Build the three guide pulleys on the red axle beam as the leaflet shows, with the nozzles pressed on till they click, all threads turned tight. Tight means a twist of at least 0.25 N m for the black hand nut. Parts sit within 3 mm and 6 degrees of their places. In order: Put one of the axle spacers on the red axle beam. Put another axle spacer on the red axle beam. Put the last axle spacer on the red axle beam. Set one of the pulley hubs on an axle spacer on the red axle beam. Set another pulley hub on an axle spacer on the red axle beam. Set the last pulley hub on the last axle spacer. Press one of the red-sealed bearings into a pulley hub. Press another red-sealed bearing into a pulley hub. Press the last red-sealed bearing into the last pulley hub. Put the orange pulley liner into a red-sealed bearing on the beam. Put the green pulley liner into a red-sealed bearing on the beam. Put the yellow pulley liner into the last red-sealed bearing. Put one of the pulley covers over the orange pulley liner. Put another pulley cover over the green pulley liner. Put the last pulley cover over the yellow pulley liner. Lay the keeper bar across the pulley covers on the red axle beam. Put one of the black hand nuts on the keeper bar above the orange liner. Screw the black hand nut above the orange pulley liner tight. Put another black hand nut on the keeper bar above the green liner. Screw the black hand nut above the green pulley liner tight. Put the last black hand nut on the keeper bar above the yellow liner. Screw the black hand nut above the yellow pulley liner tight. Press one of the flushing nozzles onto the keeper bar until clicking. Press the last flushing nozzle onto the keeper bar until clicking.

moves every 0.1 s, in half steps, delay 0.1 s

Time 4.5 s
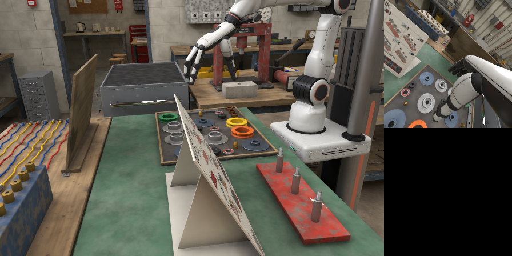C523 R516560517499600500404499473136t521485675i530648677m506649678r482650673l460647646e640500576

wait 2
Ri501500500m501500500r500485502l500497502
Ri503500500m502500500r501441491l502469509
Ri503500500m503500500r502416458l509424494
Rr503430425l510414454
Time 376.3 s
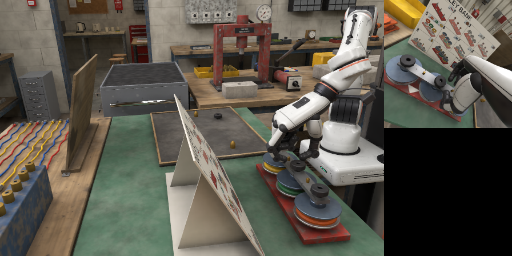C523 R567602433500600499401500487017t524539655i524594657m508561606r486557594l470556585e647516533

R507498423
R517498432i500499500
R521500464t503506499i500499500
R518498518t501502500i500500499
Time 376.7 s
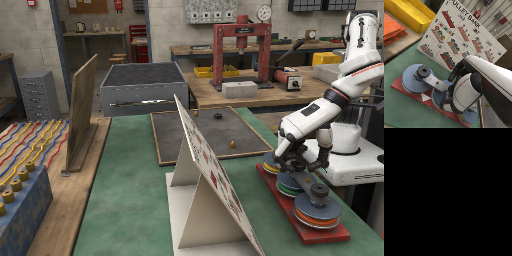C523 R569602419500600501401500487018t524539655i524594657m508561606r486557594l470556585e643520522

R508496559i500500499
R494496579t499500500i500500499
R484500577i500495499
R483500539i500495499
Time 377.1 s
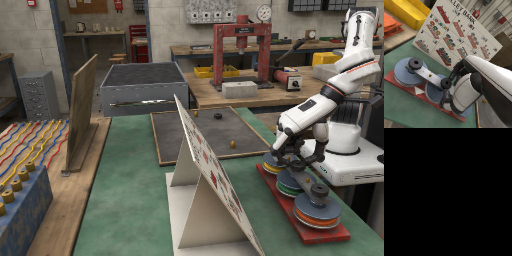C523 R569602431500600500401500487018t524540655i524596656m508562606r486557594l470556585e646517529

R484498491i500498500
R492500448i500499500
R505500424
R517500432t504503499
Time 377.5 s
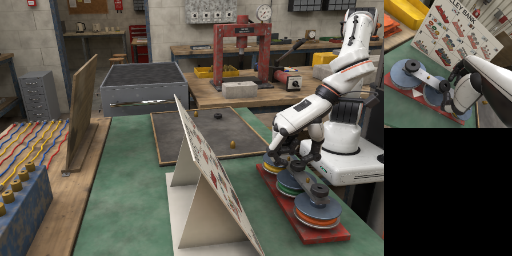C523 R567602426500600500401500487022t520534656i524594656m509561606r486557594l470556585e645518528

R520500460t504506499
R518498509
R510496553
R495496577t499500500
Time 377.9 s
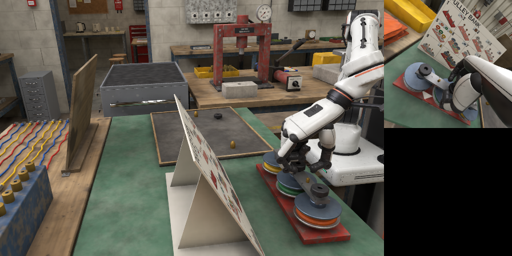C523 R570602422500600500401500487017t525540655i524595657m509561606r486557594l470556585e644519523

R486500579
R483500545
R482498499
R490500454
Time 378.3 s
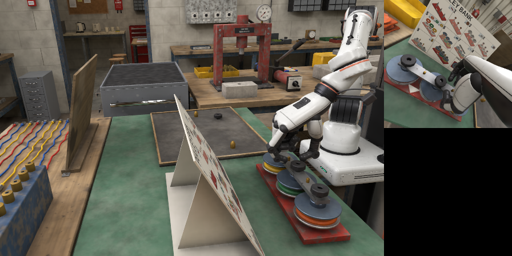C523 R567602433500600499401500487017t524540655i524594657m508561606r486557594l470556585e647516533

R504500426
R516498428
R519498449t505506499
R518498503
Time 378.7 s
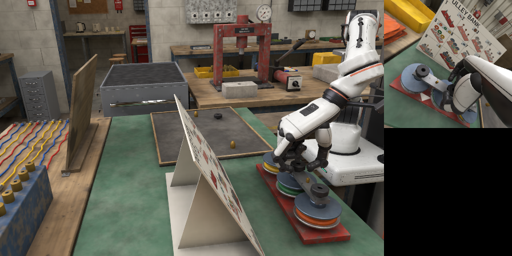C523 R569602419500600501401500487018t523539655i524594657m508561606r486557594l470556585e644520523

R511496549t501500500
R497496576t499500500
R487500582i500497499
R485500554
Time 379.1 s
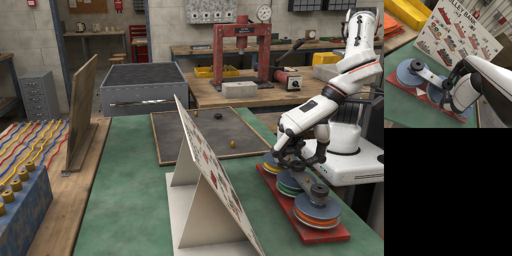C523 R569602429500600500401500487018t524540655i524597657m508562606r486557594l470556585e646518528

R481498507
R489500459
R501500430t500497500i500503500
R515498425t502496500i499504500
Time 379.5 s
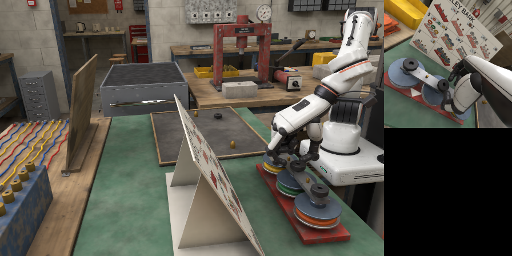C523 R567602428500600500401500487021t519536656i524594657m508561606r486557594l470556585e645517529

R521498441t505500499i499504500
R520498487t502500499
R513496527498498499500t501500500
R498496543498484499500t500501500
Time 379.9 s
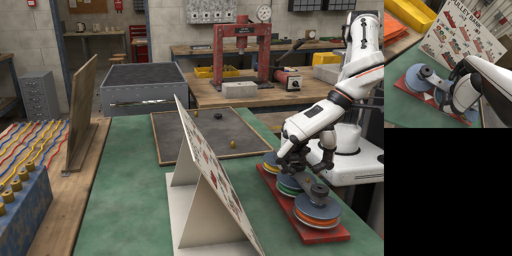C523 R570602420500600501401500487025t524534655i523599657m508562606r486557594l470556585e644520521

R486498542498472499500
R487498525498480499500
hold
hold
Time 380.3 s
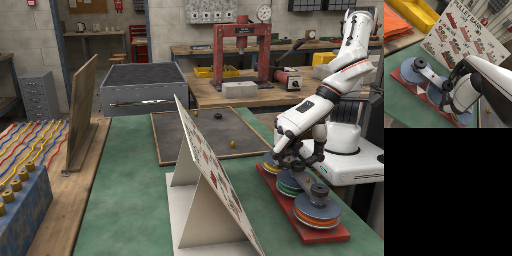C523 R568602426500600499404500473024t524534655i523599657m508562606r486557594l470556585e646517530

hold
Rt500503500i500497500
Rt501506500i501495500
Ri501495500
Rt500499500i501494500
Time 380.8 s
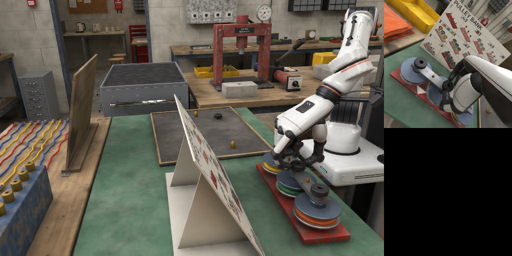C523 R568602426500600499404500473021t524537655i524597657m508562606r486557594l470556585e646517530

Rt500505498i501493497m500500498r500500498l500500498
Rt501513495i502487494m500499495r500500496l501500496
R501498502500504500500t502519493i503482491r500500496
R501496502500522500500i503483492m500500495r500500496l501501496
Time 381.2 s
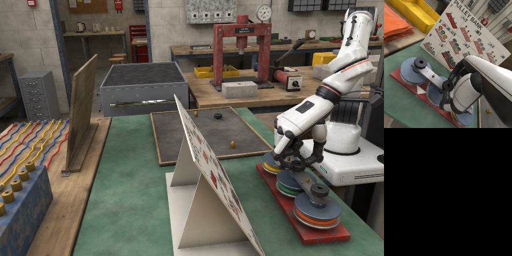C523 R568602426500600500403500474018t524538654i524594656m509561602r486557591l470556582e646517530

R501496502500542500500t502519493i503481492m501500495r500500496l501501496
R501496502499552502500i503482492r500501496
R501496502501554502500m500500496r500501496l501501497
R502496501502554501500t505519493m500500496r500501496l500501497
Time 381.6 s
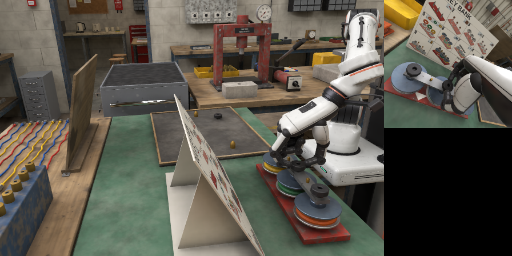C523 R569602426500600499400500504016t521539654i525593656m509561597r486557586l470557578e645519525

R502496501502554499500
R502496501502552499500t507519493m500501496r500501496l500501497
R502496501500554500500
R504496501500556500500
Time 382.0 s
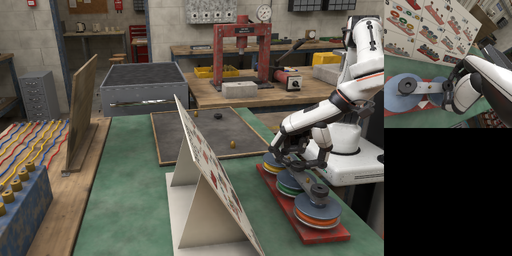C523 R569602426500600499409500542016t519540654i525593656m509562592r486558582l469558574e641523514

R503498503501552498500t509519492m500502498r499502499l500501498
R504498501502532499500
R501498502500498500500
Ri502483493r500502499
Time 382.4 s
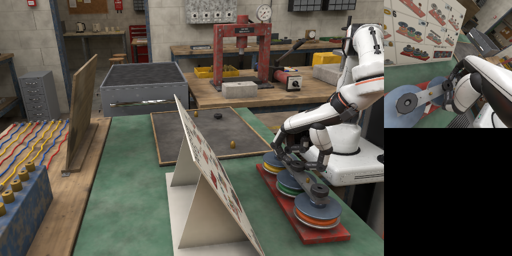C523 R569602426499600500424500565017t519540654i525593656m509564589r486560580l469560572e637529504

hold
hold
hold
R497496497502508501500
R495496495502514499500
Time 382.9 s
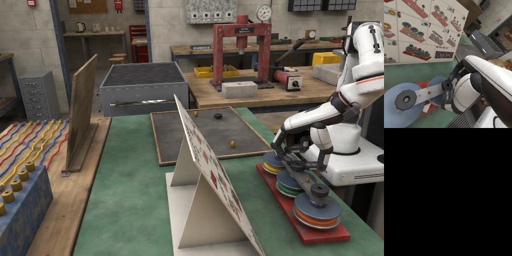C523 R569602427499600499421500561017t521540654i524593656m509564589r486561579l469560572e638528506

R495496495502516499500t509519492
R497496497500516500500
R497496497500516500500
R497496497500518500500
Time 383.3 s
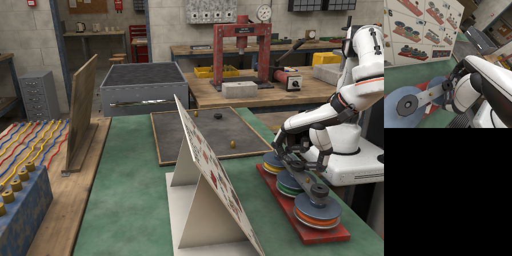C523 R569602426500600500428500569017t519540654i524593656m509564589r486561579l469560572e637531502

R499498502500500500500
Rt513518492
hold
hold
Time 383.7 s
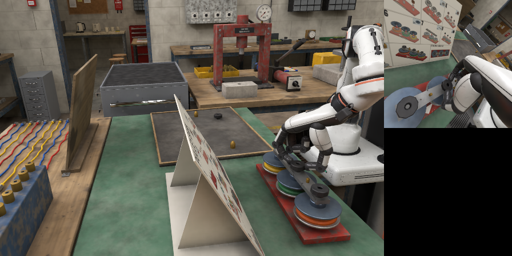C523 R570602427499600499429500571017t520540654i524593656m509564589r486561579l469560572e637531503

hold
R499498502500500500500
hold
hold
hold
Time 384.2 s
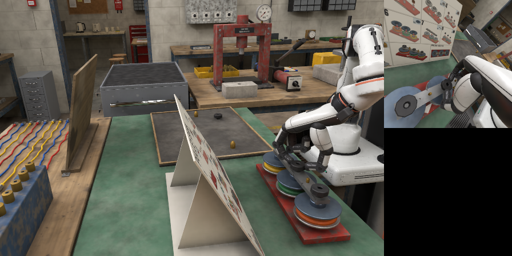C523 R570602427499600499429500570017t522540654i524593656m509564589r486561579l469560572e637530503

hold
Rt505509497i501491497
Rt499500500i500499500
Rt500499500i500501500
Rt501499500i500501500
Rt502498500i500502500
Rt501497500
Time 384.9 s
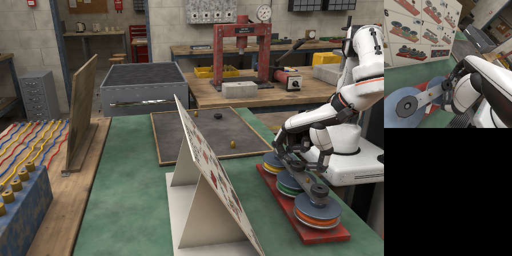C523 R570602427499600499429500571020t521538654i524595656m509564589r486561579l469560572e637530503

Rt501494500i499506500m500499506r500497504l501498505
Rm500499508r501496505l500498504
Rt501497500m500500508r501497509l500497508
Ri500501500m500500508r500499505l500499505
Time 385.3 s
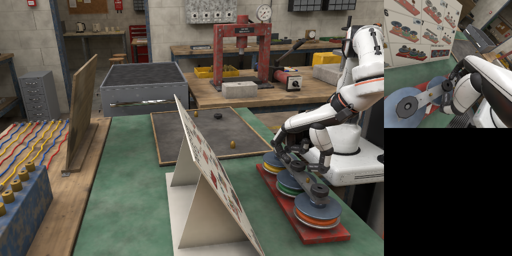C523 R570602427499600499429500571028t522532654i523601656m509563596r487558584l469558576e637531503

Rm500499507
R500498500m500499506r499500503l501500502
R498484499500502500500t500499501i500501501l501500502
R499458502r500500503l501500502
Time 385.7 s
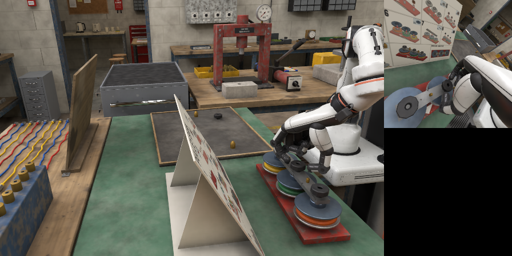C523 R569602426500600499429500571028t523532654i523601656m509562604r486557590l469556581e637531502

R496444522500498500500r500500503l500500502
R486444556500496500500r500500503
R476460585500496500500l500499502
R473480601500494500500l501499501
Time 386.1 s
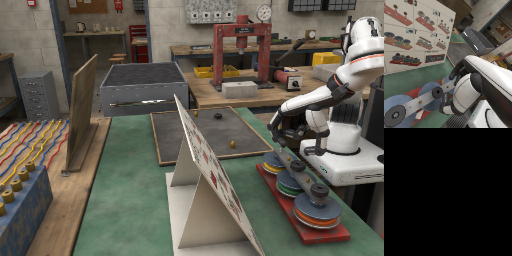C523 R567591434499600499429500570030t523531655i523602657m509562605r486557593l469556583e637527507

R472496606500494500500m500500501
R471504608502492501500
R471506608502490501500
R473508609502488501500
